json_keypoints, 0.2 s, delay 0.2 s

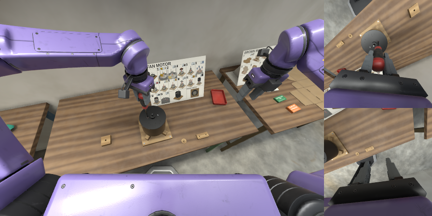R 405 -339 362, -1 0 -100, 7 -100 0, 46. L 404 78 341, 0 -1 -100, 50 87 -1, 29. Base. Head 0 57. Camera 119 0 719, 54 0 -84, 0 -100 0
{"right": {"points": [406.0, -339.2, 481.9, 402.9, -306.7, 361.9, 407.4, -372.1, 362.0]}, "left": {"points": [404.3, 78.9, 461.0, 415.9, 99.2, 340.8, 391.6, 56.8, 341.2]}, "base": [0.0, 0.0, 0.000], "head": [0.002, 1.001]}

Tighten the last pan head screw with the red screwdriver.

{"right": {"points": [407.0, -339.2, 481.6, 403.8, -306.7, 361.6, 408.3, -372.1, 361.7]}, "left": {"points": [406.0, 79.1, 469.2, 406.4, 87.8, 349.1, 403.5, 68.0, 349.4]}, "head": [0.002, 0.999]}
